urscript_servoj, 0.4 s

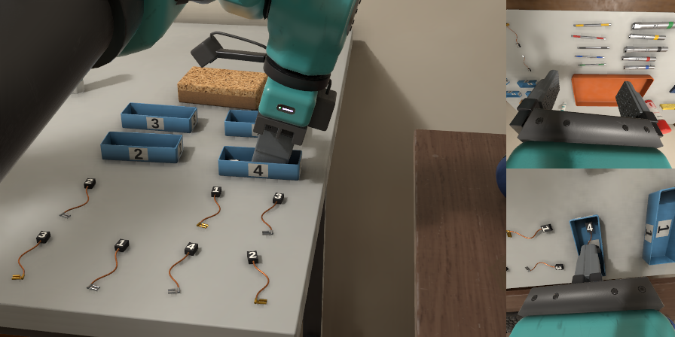R joints -3 65 58 -6 60 86, 792 -188 18, -4 25 -97, 98 19 1, 0. L joints -12 20 113 -25 54 28, 539 241 245, 0 0 -100, 0 100 0, 94. Camera 75 -432 432, 82 30 -49, 34 -94 -2
servoj([-0.0551, 1.1302, 1.0184, -0.1044, 1.0438, 1.4962]) # right
rq_move(255) # right
servoj([-0.2143, 0.3524, 1.9765, -0.4291, 0.9354, 0.4922]) # left
rq_move(0) # left

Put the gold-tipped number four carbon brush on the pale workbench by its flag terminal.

servoj([-0.0613, 1.1112, 1.0192, -0.1012, 1.0626, 1.4989]) # right
